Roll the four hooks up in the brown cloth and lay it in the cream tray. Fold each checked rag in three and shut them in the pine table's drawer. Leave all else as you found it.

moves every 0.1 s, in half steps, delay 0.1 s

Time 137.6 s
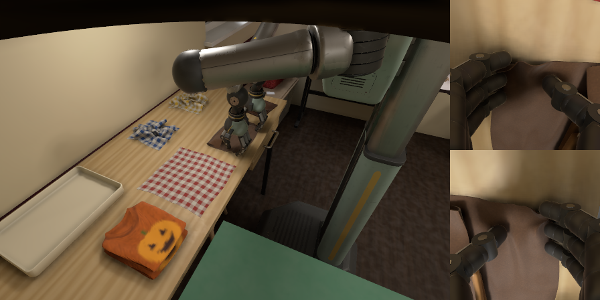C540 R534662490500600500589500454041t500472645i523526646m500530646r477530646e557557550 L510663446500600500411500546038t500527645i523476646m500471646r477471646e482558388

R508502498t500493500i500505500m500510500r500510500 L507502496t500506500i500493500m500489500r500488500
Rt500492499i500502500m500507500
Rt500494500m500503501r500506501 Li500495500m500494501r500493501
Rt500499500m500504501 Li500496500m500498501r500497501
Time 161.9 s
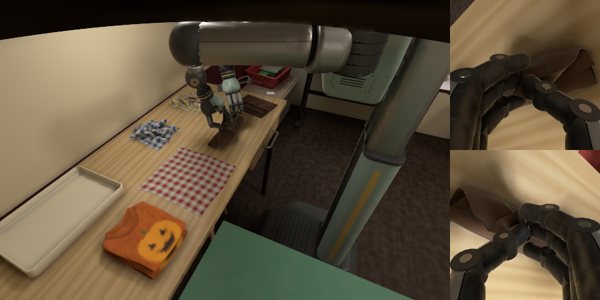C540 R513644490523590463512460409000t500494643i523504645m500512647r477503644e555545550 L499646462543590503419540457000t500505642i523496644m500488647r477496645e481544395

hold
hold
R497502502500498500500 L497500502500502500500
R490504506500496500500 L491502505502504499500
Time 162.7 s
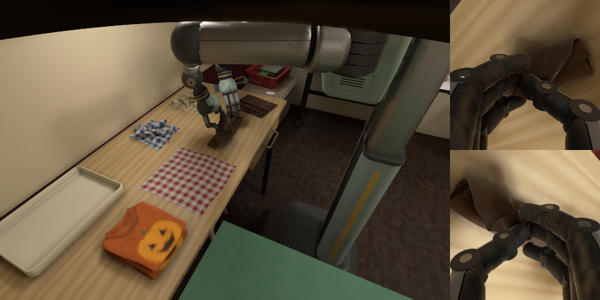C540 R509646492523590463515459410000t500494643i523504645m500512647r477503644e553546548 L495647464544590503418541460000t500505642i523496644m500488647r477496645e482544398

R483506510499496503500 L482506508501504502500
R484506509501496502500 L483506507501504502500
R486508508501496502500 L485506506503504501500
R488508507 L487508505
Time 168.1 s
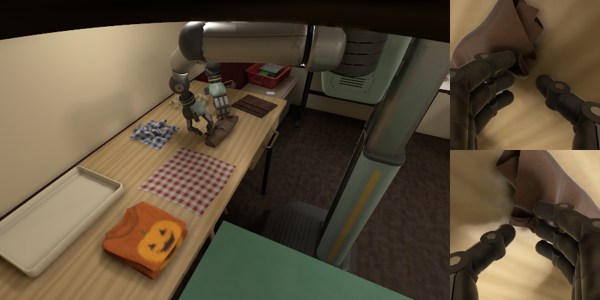C540 R496654504516595471539467414022t500480645i523519647m500519646r477519647e548546541 L477655468533594504407533482023t500521645i523480647m500480646r477480647e484546408

R510470517509488511500t500498500i500501500m500501500r500501500 L493470488504514514500t500502500i500499500m500499500r500499500
R511476519509488511500t500495500i500505500m500504500r500505500e511468514 L496474486504512514500t500505500i500495500m500496500r500495500e496468481
R511480519509486511500t500499500i500501500m500501500r500501500 L496476486504514514500t500501500i500499500m500499500r500498500
R514484520508480509500t500496500i500504500m500504500r500504500 L500480484503520512500t500504500i500496500m500496500r500495500
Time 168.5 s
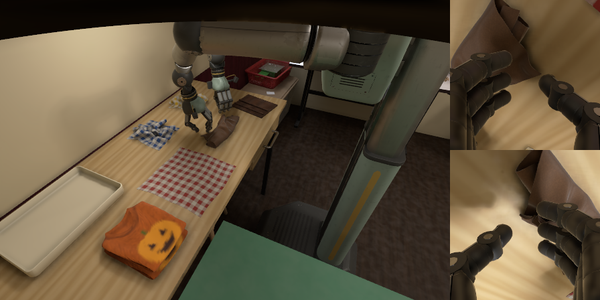C540 R498649508510597478549476416027t500477645i523521647m500521647r477521647e551540545 L476650466524597504403524491028t500524645i523478647m500478647r477478647e483540404

R521488525510474508500t500499500i500501500m500501500r500501500 L503482482503526512500t500501500i500499500m500498500r500499500
R531492528510472508500t500495500i500505500m500505500r500505500 L508484479501528513500t500505500i500496500m500495500r500496500
R536492530509472507500t500499500i500501500m500501500r500501500 L512484477500528512500t500501500i500499500m500499500r500499500
R542492531510472506500t500496500i500504500m500504500r500504500 L515486477500528512500t500504500i500496500m500496500r500496500
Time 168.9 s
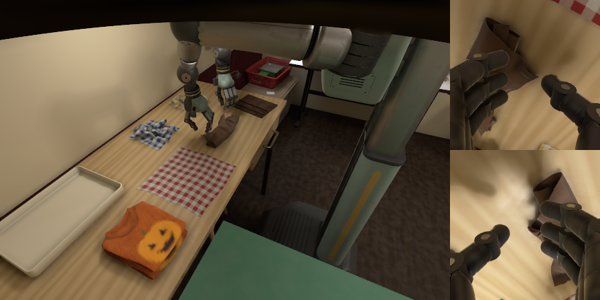C540 R503647514507599486565485426032t500474645i523524647m500524647r477524647e554535549 L476647462515599502402515510034t500527645i523475647m500474647r477475647e482534400

R546494531511470507500t500499500i500501500m500501500r500501500 L515486477501528513500t500501500i500499500m500499500r500499500
R547496528509472507500t500495500i500504500m500504500r500504500e531492528 L516488476500528512500t500505500i500495500m500496500r500496500
R544494527509472507500t500499500i500501500m500501500r500501500e535498533 L516488476500530512500t500501500i500499500m500499500r500499500
R538494524509472507500t500496500i500504500m500504500r500504500e529500525 L514490480502528511500t500504500i500496500m500496500r500496500
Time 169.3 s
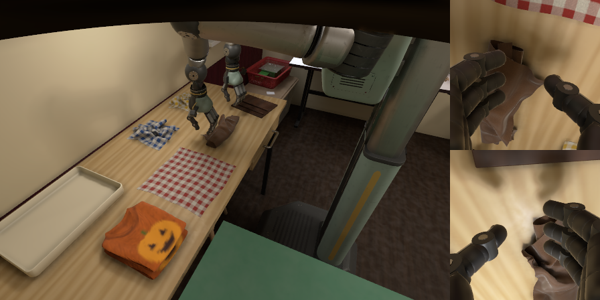C540 R512646520504600494581494441038t500471645i523527647m500527647r477527647e560531554 L479644457506600500405506532040t500530645i523472647m500472647r477472647e482529397

R530496519509474507500t500494500i500507500m500506500r500506500e522500517 L511492484502526511500t500507500i500494500m500494500r500494500
R518498510506482503500t500490500i500510500m500510500r500510500e514504512 L507494489500516507500t500510500i500490500m500490500r500490500
R506498503503494501500t500491500e502506503 L504496495499506503500t500512500i500489500m500489500r500489500e499506498
R502498499m500506500r500506500 Lt500510500i500490500m500490500r500490500e498510501
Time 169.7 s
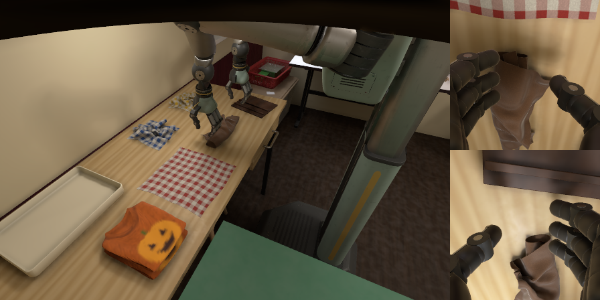C540 R517646524500600500589500455051t500465645i523534647m500534647r477534647e566531559 L481643454500600500411500546053t500536645i523465647m500465647r477465647e483525395

Ri500503500
hold
L502498499
R497498490
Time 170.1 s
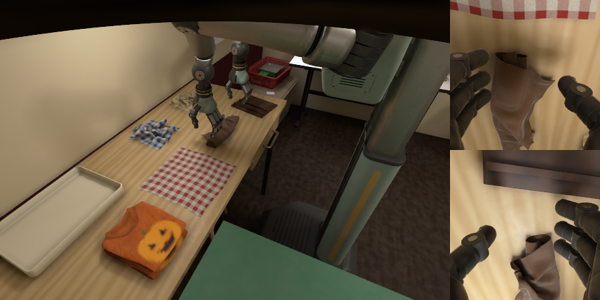C540 R517646524500600500589500454059t500461645i523538647m500538647r477538647e566531559 L481643454500600500411500546069t500544645i523457647m500457647r477457647e482526395

R486500476
R478500462i500499500m500499500
R472498452
R468498445t500501500r500499500
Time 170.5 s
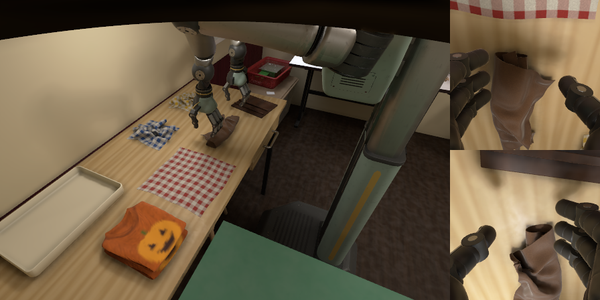C540 R513646519500600500589500454059t500461645i523538647m500538647r477538647e562532556 L481643454500600500411500546069t500544645i523457647m500457647r477457647e482526395

R464500440
R463500438e452506450
R464500442
R467500445i500499500m500499500
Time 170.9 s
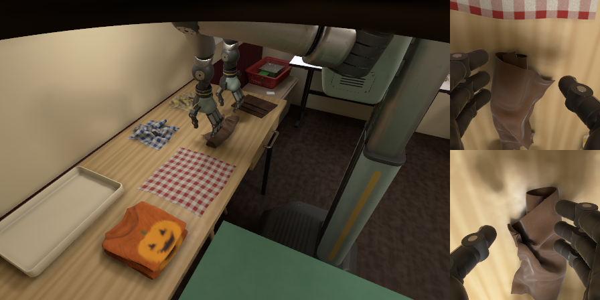C540 R504646504501600500589500454058t500461645i523537647m500537647r477537647e550534544 L481643454500600500411500546069t500544645i523457647m500457647r477457647e482526395

R472500449
R476500459499500503500t500501500r500499500
R483500471
R491502480
